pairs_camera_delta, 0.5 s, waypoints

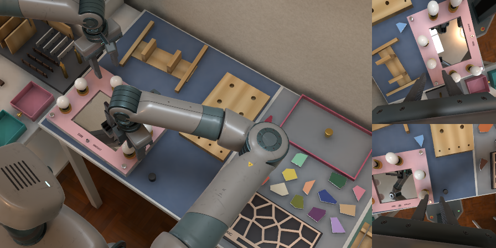R -137 71 1472, 2 46 89, 58 72 -38, 36. L -238 -168 1599, 2 47 88, -75 60 -29, 52. Base. Camera 2226, -2 -47 -88

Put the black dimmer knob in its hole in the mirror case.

R: position x=+33 y=+43 z=+7 rotation rx=-0.7 ry=-7.8 rz=-15.3 | L: position x=-32 y=-24 z=+4 rotation rx=-1.5 ry=-33.2 rz=-61.5 | base forward=+0 left=+0 turn_left=+0.0
